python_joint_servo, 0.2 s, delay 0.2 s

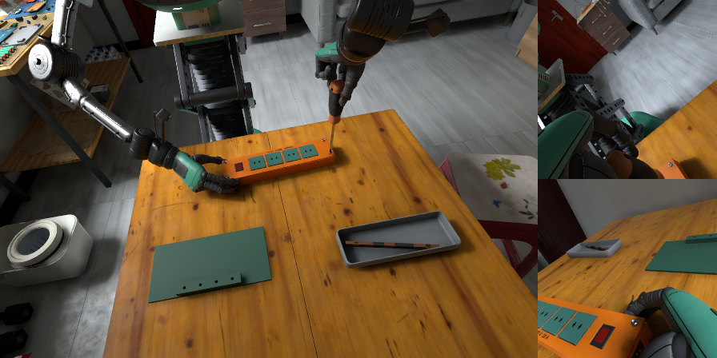R joints 40 35 -67 85 104 -18 4, 474 31 705, -24 80 -55, 96 27 -1, 68, tips 15 7 125, 23 91 125, 7 90 125, -10 43 56, -22 42 51. L joints 108 41 -115 65 122 -112 -160, 487 305 896, -5 -7 -100, 100 -1 -5, 23, tips 17 -29 124, 24 -65 125, 6 -68 126, -10 -43 56, -21 -38 54. Torso joints 218. Base. Camera 969 127 1237, -64 1 -77, 13 99 -10
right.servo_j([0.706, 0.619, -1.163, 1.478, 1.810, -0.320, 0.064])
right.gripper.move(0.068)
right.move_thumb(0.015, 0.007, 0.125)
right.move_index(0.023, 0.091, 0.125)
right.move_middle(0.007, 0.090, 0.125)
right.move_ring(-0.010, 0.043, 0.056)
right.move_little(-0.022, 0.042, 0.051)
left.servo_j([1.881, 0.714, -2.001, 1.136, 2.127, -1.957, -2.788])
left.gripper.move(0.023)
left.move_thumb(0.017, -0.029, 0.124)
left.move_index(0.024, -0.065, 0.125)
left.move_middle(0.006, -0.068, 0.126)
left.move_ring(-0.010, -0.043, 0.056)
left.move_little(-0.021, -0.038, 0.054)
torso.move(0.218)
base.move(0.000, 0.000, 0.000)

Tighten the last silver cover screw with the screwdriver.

right.servo_j([0.707, 0.619, -1.162, 1.478, 1.813, -0.325, 0.062])
right.gripper.move(0.054)
right.move_thumb(0.017, 0.036, 0.121)
right.move_index(0.023, 0.076, 0.125)
right.move_middle(0.007, 0.074, 0.123)
right.move_little(-0.021, 0.042, 0.051)
left.servo_j([1.883, 0.729, -1.980, 1.140, 2.144, -1.964, -2.735])
left.gripper.move(0.008)
left.move_thumb(0.017, -0.054, 0.115)
left.move_index(0.022, -0.054, 0.121)
left.move_middle(0.006, -0.052, 0.120)
left.move_ring(-0.011, -0.043, 0.055)
left.move_little(-0.020, -0.038, 0.054)
